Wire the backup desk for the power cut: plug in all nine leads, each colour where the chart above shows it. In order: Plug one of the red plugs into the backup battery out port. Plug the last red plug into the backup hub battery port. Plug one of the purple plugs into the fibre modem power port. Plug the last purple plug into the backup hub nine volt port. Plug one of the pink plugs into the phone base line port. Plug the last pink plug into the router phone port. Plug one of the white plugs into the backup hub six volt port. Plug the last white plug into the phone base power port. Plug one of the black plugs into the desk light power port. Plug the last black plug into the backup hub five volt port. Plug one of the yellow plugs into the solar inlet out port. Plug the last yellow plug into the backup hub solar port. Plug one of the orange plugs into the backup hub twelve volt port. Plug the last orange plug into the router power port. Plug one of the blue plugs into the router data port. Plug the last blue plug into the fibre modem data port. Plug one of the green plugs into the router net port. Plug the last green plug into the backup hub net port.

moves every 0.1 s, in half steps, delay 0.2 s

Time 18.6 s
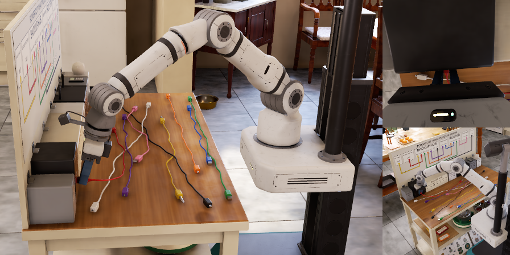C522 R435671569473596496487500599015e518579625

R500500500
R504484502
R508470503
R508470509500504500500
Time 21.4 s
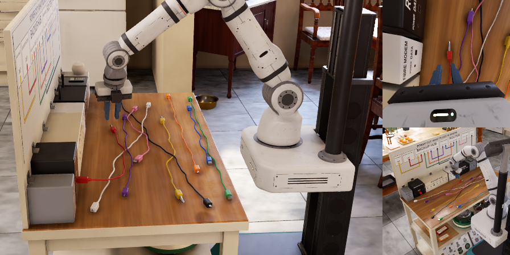C522 R440666673490597524594501535022e523558668

hold
hold
hold
R500512503500498500500
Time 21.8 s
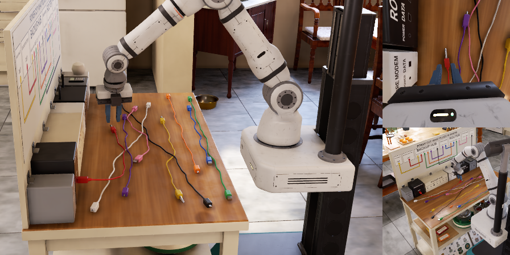C522 R440670677492597524595500531022e521560670

R500528503500496500500
R501540504500496500500
R501542504500496500500
R501532504
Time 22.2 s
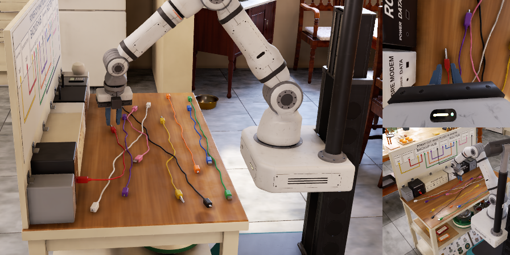C522 R440674677492597524595500533022e519561670

R498520504
hold
R500502500
hold
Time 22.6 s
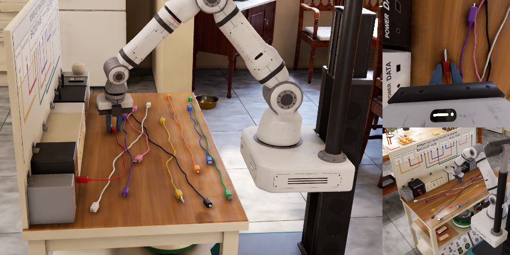C522 R440680678491597524594500534022e516563670

R500500500500500500478
R500500500
hold
hold
hold
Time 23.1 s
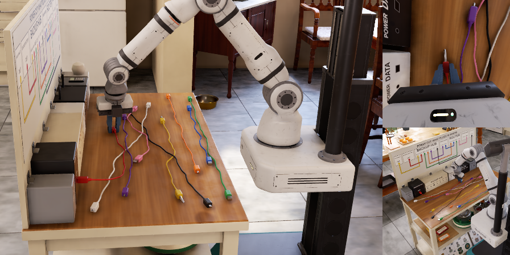C522 R440680678491597524594500534015e516563670

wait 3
R500490497500498500500
R500480494501496501500
R501466477501486501500
R502458460500476500500
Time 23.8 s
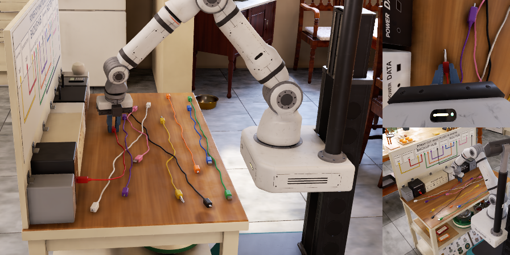C522 R440679678491597524594500535014e516563670

R502454445500468500500
R503456438500464500500
R504462432500462500500
R504470429500460500500
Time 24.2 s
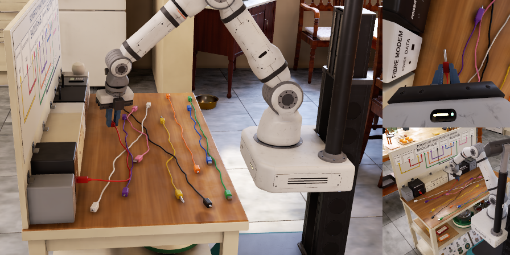C522 R440670669486596522586500551014e522559667

R504482424500460500500
R504490421500460500500
R506496420500460500500
R506498420500460500500
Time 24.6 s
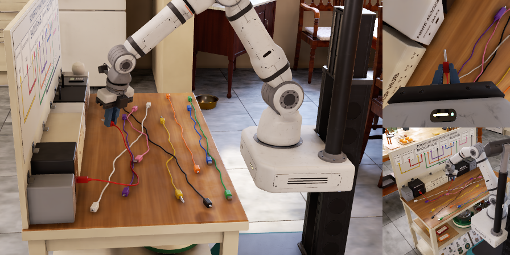C522 R441665653480596518567500574014e527556662

R506498420500460500500
R506498420500460500500
R507498421499460501500
R506498420499460501500
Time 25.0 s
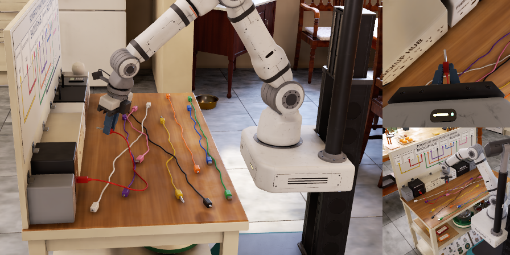C522 R442664636476596512543500590014e529556657

R506498420500460500500
R506500420500462500500
R506502422499462501500
R504504427499464501500
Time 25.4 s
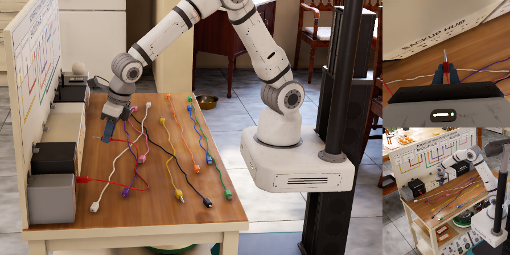C522 R443664619473596504515499599014e530557652

R499518442500470500500
R492530459500478500500
R491532475500488500500
R494522487499494501500
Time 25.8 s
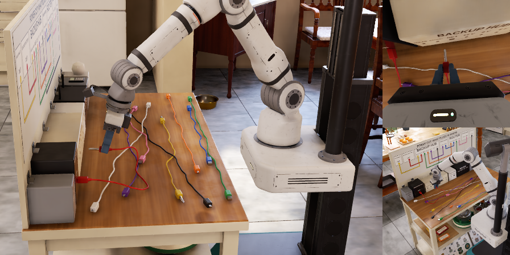C522 R443667605473596498491500600014e528560646

R496510496
R499504499
hold
hold
